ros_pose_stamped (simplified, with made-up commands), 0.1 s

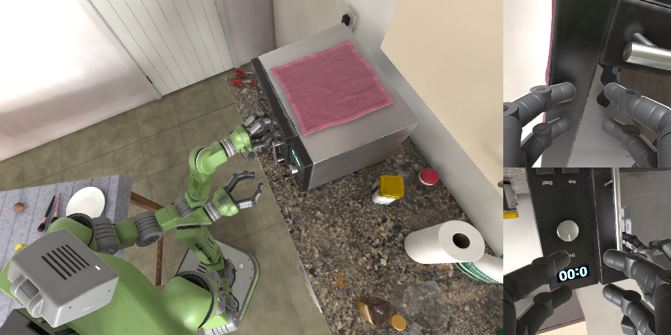R 449 -202 181, 85 -51 -10, 52 85 8, 30, tips 18 -23 147, 18 23 147, -18 23 147, -18 -23 146. L 642 -186 233, 81 -57 -11, -19 -8 -98, 25, tips 18 22 147, 18 -19 144, -18 -23 147, -18 23 147. Camera 249 -403 956, 29 28 -92, 39 -91 -15
right_pose: {position: {x: 0.4487, y: -0.2019, z: 0.1808}, orientation: {x: 0.227, y: 0.705, z: -0.152, w: 0.654}}
right_gripper: {position: 0.0296}
right_thumb: {thumb_x: 0.0182, thumb_y: -0.0228, thumb_z: 0.1468}
right_index: {index_x: 0.0184, index_y: 0.0228, index_z: 0.1465}
right_middle: {middle_x: -0.0184, middle_y: 0.0225, middle_z: 0.1468}
right_ring: {ring_x: -0.0184, ring_y: -0.0230, ring_z: 0.1464}
left_pose: {position: {x: 0.6423, y: -0.1859, z: 0.2327}, orientation: {x: -0.402, y: 0.628, z: -0.617, w: 0.252}}
left_gripper: {position: 0.0250}
left_thumb: {thumb_x: 0.0184, thumb_y: 0.0225, thumb_z: 0.1469}
left_index: {index_x: 0.0184, index_y: -0.0185, index_z: 0.1442}
left_middle: {middle_x: -0.0184, middle_y: -0.0232, middle_z: 0.1469}
left_ring: {ring_x: -0.0184, ring_y: 0.0226, ring_z: 0.1466}

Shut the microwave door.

right_pose: {position: {x: 0.4493, y: -0.2022, z: 0.1803}, orientation: {x: 0.228, y: 0.706, z: -0.152, w: 0.654}}
right_gripper: {position: 0.0298}
right_thumb: {thumb_x: 0.0182, thumb_y: -0.0228, thumb_z: 0.1471}
right_index: {index_x: 0.0184, index_y: 0.0227, index_z: 0.1465}
right_middle: {middle_x: -0.0184, middle_y: 0.0230, middle_z: 0.1465}
right_ring: {ring_x: -0.0184, ring_y: -0.0231, ring_z: 0.1468}
left_pose: {position: {x: 0.6534, y: -0.1949, z: 0.2301}, orientation: {x: -0.402, y: 0.630, z: -0.614, w: 0.252}}
left_gripper: {position: 0.0293}
left_thumb: {thumb_x: 0.0185, thumb_y: 0.0229, thumb_z: 0.1472}
left_index: {index_x: 0.0184, index_y: -0.0228, index_z: 0.1463}
left_middle: {middle_x: -0.0184, middle_y: -0.0229, middle_z: 0.1469}
left_ring: {ring_x: -0.0184, ring_y: 0.0223, ring_z: 0.1465}
